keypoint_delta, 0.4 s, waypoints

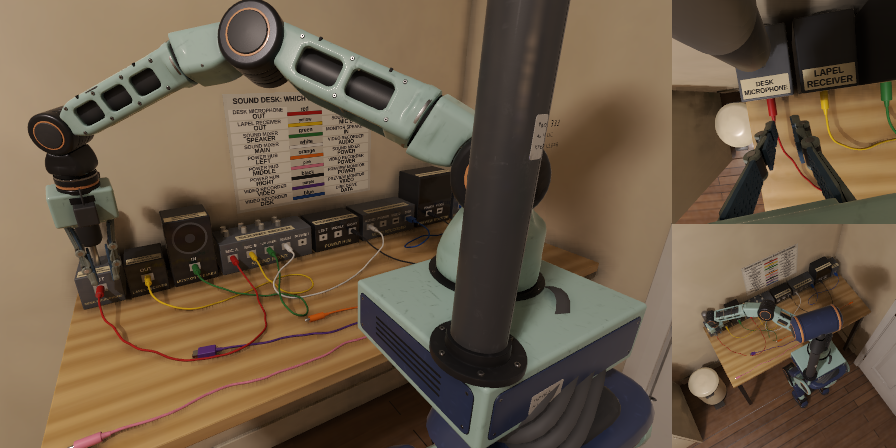R -466 338 637, -10 98 14, 82 0 57, 23. Base. Camera 437, -1 36 93, 100 2 0

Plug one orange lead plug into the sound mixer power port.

R581501512502500472474500498 B500500500
